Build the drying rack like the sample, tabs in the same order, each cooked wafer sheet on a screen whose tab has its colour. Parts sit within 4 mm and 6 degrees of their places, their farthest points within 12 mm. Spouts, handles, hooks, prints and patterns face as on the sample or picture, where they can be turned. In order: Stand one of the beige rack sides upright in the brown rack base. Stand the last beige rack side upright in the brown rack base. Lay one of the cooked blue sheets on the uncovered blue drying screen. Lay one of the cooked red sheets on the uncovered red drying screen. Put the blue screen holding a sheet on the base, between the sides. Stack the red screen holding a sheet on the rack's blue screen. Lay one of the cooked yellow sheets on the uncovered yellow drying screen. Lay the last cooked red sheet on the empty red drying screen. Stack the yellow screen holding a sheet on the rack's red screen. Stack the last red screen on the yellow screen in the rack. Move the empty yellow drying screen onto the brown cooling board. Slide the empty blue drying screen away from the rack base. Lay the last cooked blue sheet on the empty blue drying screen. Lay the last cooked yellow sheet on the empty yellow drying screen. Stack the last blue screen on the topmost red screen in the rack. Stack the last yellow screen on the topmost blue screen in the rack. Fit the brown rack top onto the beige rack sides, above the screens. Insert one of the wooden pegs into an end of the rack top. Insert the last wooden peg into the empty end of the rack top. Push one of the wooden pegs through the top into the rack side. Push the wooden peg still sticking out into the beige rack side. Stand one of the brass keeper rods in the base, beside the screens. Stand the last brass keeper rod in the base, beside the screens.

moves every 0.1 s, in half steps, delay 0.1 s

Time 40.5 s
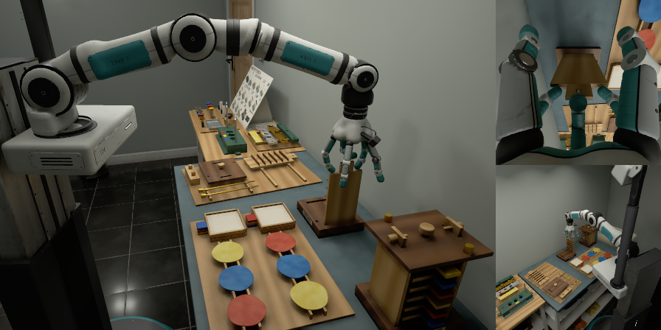C526 R565607465499600500423499564086t500408646i586472647m527531647r512483593l466486646e466519461

Rm494492502
Rm492491501
Rm491490499
Rm491491497
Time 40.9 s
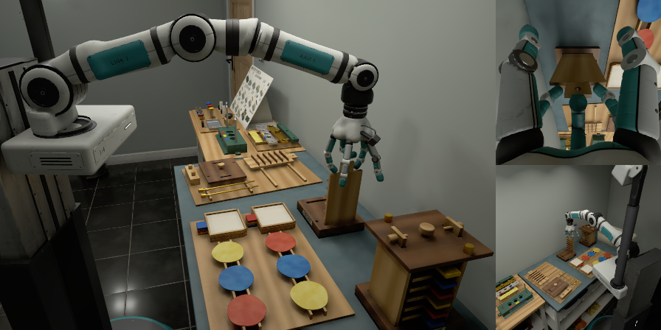C526 R565606465499600500423499564080t500408646i586472647m522523649r512483593l468487647e466520461

R499502497m494496496
R499480497m501505498
R499458497m504509498
R498444499m505508498
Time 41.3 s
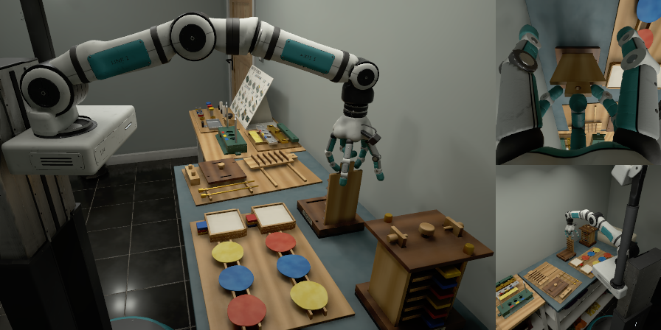C526 R565604465499600500423499564078t500408646i586472647m519522646r512483593l468487647e466519461

R496446499m506508500l500501500
R496466499m502503501
Rm499500502l499502500
Rm497499501
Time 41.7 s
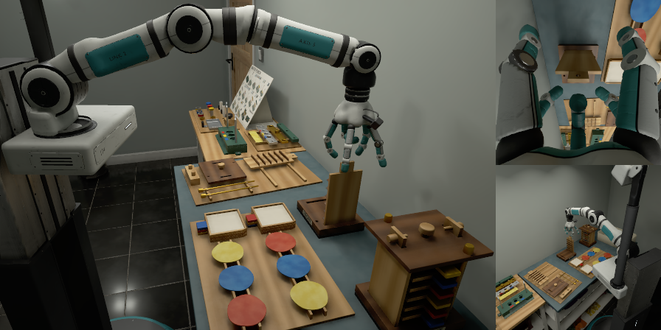C526 R565596465500600500423499564084t500408646i586472647m523529646r512483593l468488647e464515461

hold
Rt500492495i507498496r500501510
Rt500480488i517495490
Ri517495490r499501510
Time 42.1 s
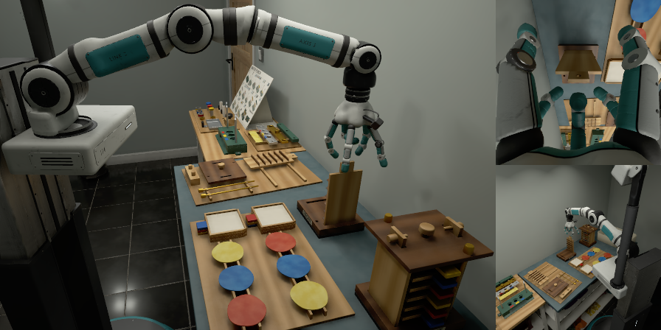C526 R565596465499600500423499564085t500404644i589471645m521528647r512483598l467489647e464515461

Rr499501509
hold
hold
hold
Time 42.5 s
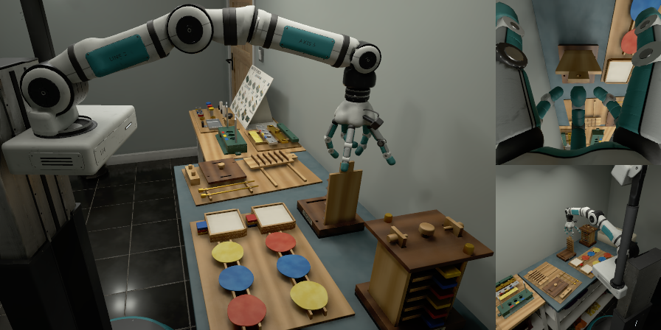C526 R565596465500600500423499564095t500388635i603467636m521528647r511484609l467489647e464515461

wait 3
R497478497
R497462497
R496468499
hold
